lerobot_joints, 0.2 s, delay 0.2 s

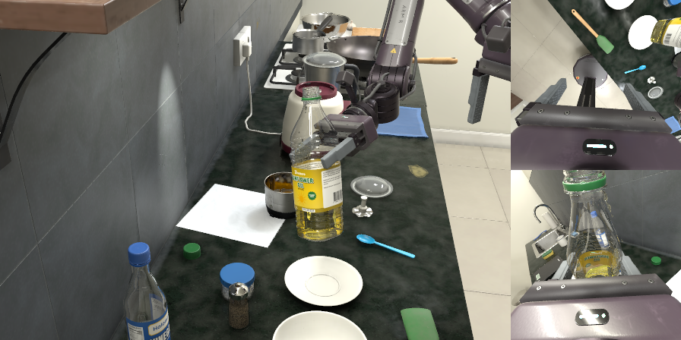R joints -4 123 -43 136 42 -23 108, 498 -334 1171, 96 15 -25, 8 -96 -27, 73. L joints 161 2 -119 100 -47 65 -165, 373 -50 1305, 0 0 -100, 0 -100 0, 110. Torso joints 828. Camera 1090 353 1635, -50 -73 -48, -83 56 0
{"right_j1.pos": -4.4, "right_j2.pos": 123.3, "right_j3.pos": -42.7, "right_j4.pos": 136.2, "right_j5.pos": 41.8, "right_j6.pos": -23.4, "right_j7.pos": 108.1, "right_grip.pos": 66, "left_j1.pos": 161.0, "left_j2.pos": 2.2, "left_j3.pos": -119.5, "left_j4.pos": 99.8, "left_j5.pos": -46.5, "left_j6.pos": 65.3, "left_j7.pos": -164.8, "left_grip.pos": 100, "t1.pos": 828.3}

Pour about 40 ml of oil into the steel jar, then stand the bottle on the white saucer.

{"right_j1.pos": -7.4, "right_j2.pos": 123.4, "right_j3.pos": -39.6, "right_j4.pos": 132.0, "right_j5.pos": 40.2, "right_j6.pos": -9.4, "right_j7.pos": 99.7, "right_grip.pos": 62, "left_j1.pos": 161.0, "left_j2.pos": 2.3, "left_j3.pos": -119.4, "left_j4.pos": 99.9, "left_j5.pos": -46.5, "left_j6.pos": 65.3, "left_j7.pos": -164.7, "left_grip.pos": 100, "t1.pos": 828.3}
